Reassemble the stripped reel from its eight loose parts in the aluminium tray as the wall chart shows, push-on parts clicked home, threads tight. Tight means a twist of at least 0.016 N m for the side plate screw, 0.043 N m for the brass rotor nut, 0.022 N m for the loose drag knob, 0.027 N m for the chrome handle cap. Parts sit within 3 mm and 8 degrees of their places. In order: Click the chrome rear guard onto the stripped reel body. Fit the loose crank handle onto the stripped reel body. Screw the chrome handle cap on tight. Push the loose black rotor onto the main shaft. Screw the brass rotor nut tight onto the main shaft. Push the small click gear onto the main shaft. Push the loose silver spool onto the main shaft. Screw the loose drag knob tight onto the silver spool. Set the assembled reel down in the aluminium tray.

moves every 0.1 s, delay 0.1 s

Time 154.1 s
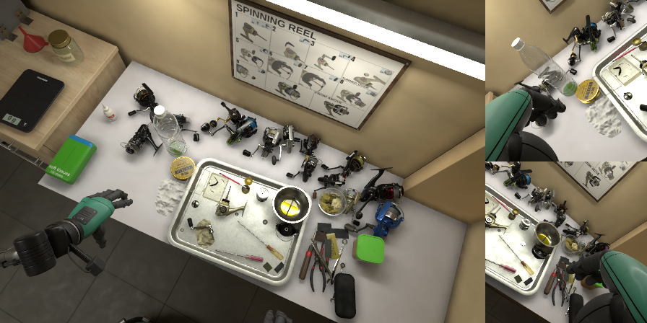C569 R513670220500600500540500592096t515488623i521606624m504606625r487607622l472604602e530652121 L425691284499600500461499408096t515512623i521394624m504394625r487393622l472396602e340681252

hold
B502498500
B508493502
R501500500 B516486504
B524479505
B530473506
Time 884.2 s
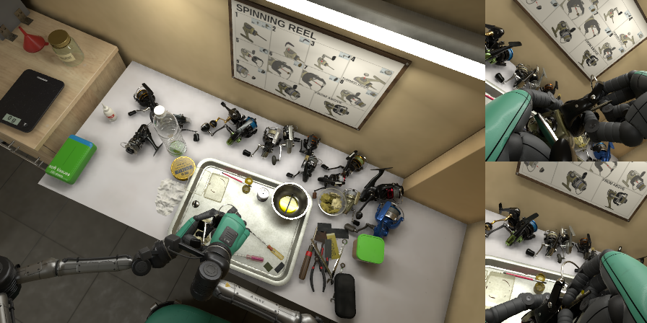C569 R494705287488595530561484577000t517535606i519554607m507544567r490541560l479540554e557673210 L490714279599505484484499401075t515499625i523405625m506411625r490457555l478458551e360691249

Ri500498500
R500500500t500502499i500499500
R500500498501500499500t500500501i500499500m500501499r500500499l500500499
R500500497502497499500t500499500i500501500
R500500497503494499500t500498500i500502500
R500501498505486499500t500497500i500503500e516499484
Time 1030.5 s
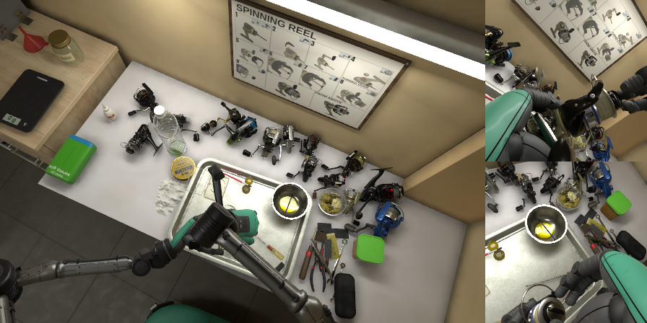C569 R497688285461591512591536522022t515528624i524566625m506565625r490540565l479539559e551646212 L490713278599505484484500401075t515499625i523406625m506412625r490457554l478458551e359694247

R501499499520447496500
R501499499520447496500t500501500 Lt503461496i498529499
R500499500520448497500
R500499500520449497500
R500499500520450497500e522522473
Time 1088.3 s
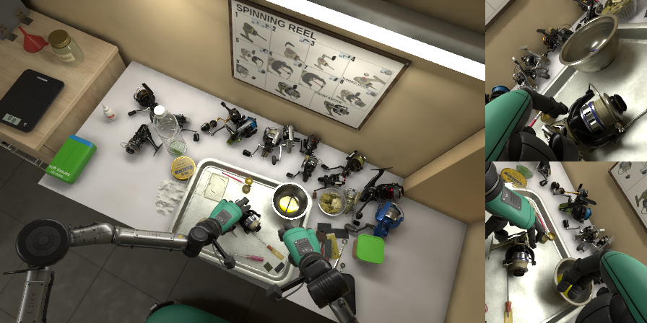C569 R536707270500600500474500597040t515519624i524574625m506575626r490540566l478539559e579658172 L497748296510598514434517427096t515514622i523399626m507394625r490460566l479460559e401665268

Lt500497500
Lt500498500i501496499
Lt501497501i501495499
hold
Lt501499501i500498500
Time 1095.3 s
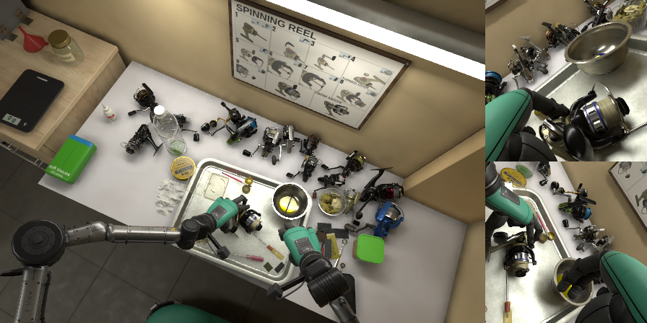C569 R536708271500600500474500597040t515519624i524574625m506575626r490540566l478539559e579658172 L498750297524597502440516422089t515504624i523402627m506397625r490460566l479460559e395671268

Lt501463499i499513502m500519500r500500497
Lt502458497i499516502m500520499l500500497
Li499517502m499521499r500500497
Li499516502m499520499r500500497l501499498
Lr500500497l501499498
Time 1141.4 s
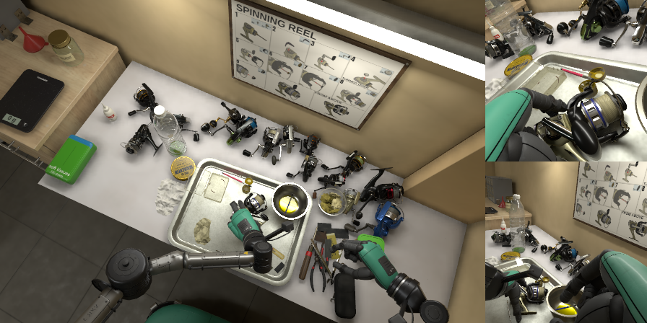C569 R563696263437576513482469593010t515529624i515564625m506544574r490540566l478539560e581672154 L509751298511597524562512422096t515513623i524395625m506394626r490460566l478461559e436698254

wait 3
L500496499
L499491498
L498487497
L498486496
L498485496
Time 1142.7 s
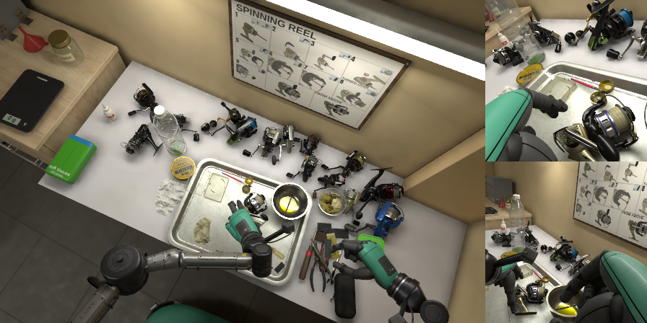C569 R563696263437576513482469593010t515529624i515564625m506544574r490540566l478539560e581672154 L507738295511596524562512422096t515513623i524395625m506394626r490460566l478461560e433694257

L494470494
L492471495e493483510
L485473497500502500500e483474515
L476475501500506500500e471468519
L468476504500509500500e460467519
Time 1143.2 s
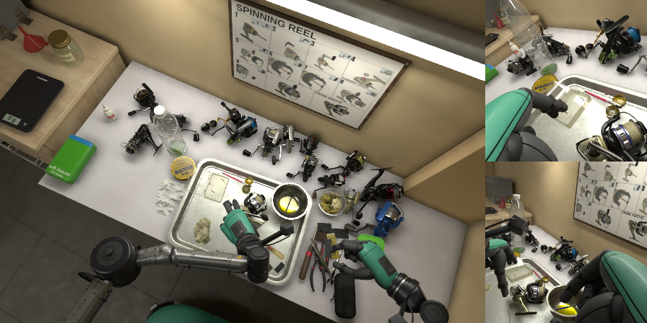C569 R563696263437576513482469593010t515529624i515564625m506544574r490540566l478539560e581672154 L503724292512596524560512421096t515513623i524395625m506394626r490460566l478461560e426684263

L463478506499510500500e453467517
L461479507499510500500e450471512
L460480507499510501500e449479507
L459480507500510501500e448486502
L459480507500510500500e448490497
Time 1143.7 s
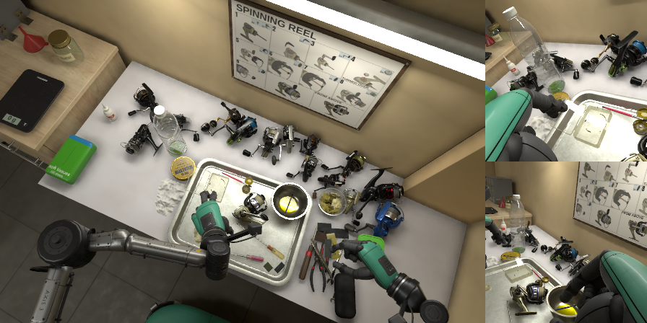C569 R563696263437576513482469593010t515529624i515564625m506544574r490540566l478539560e581672154 L484714295515597521546512412096t515513623i524395625m506394626r490460566l478461560e401672269

L459479508500509500500e448490493
L459479508500510500500e448490489
L468484506500508500500
L483491503
hold
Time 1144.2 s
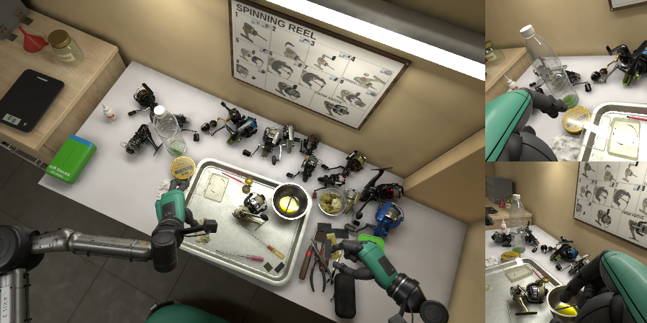C569 R563696263437576513482469593010t515529624i515564625m506544574r490540566l478539560e581672154 L466705298519596519531512406096t515513623i524395625m506393626r490460566l478461560e379668264

hold
hold
hold
hold
L500501501
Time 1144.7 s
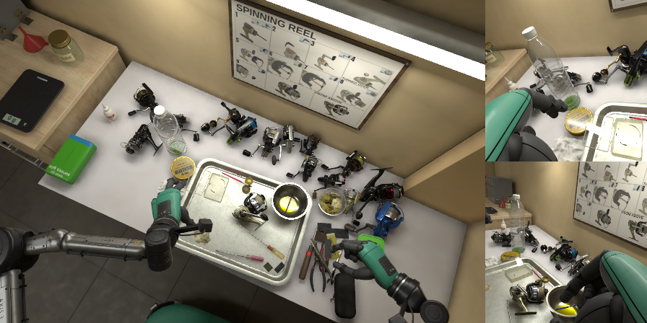C569 R563696263437576513482469593010t515529624i515564625m506544574r490540566l478539560e581672154 L465704298519596519531512406096t515513623i524395625m506393626r490460566l478461560e379668264

hold
L500500500
hold
hold
hold
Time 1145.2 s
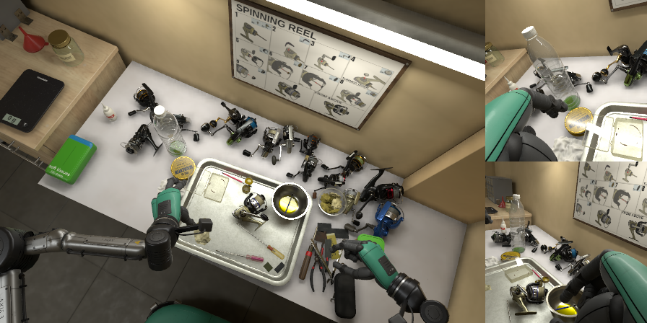C569 R563696263437576513482469593010t515529624i515564625m506544574r490540566l478539560e581672154 L466705298519596519531512406096t515513623i524395625m506393626r490460566l478461560e379668264

hold
hold
hold
hold
hold
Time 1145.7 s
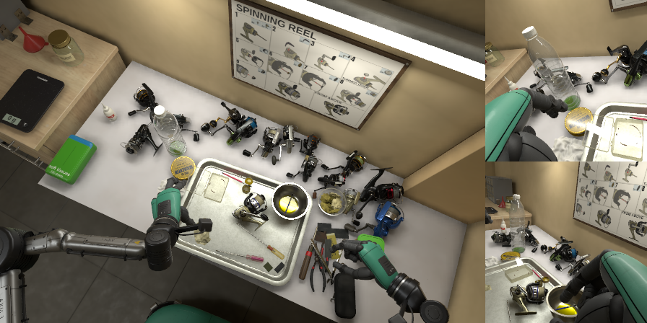C569 R563696263437576513482469593010t515529624i515564625m506544574r490540566l478539560e581672154 L466705298519596519531512406096t515513623i524395625m506393626r490460566l478461560e379668264

hold
hold
hold
hold
hold
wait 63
done
